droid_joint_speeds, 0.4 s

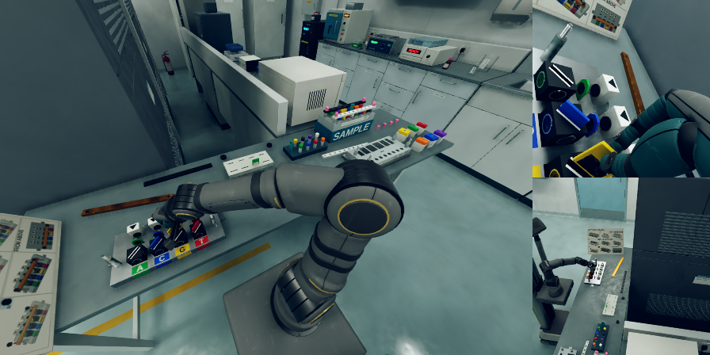R joints 87 19 129 129 -34 23 24, 366 255 106, 7 7 -99, 75 65 10, 0, tips 13 34 104, 14 46 105, 6 37 54. Torso joints 490. Base. Camera 11 123 583, 62 -31 -72, -45 -89 0

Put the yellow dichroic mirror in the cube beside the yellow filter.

[-0.11, -0.07, -0.09, -0.06, 0.07, 0.07, -0.07, 1.00, 0.000, 0.000, 0.000, 0.000, 0.000, 0.000, 0.000, 0.000, 0.000, 0.000, 0.000, 0.000, 0.000]
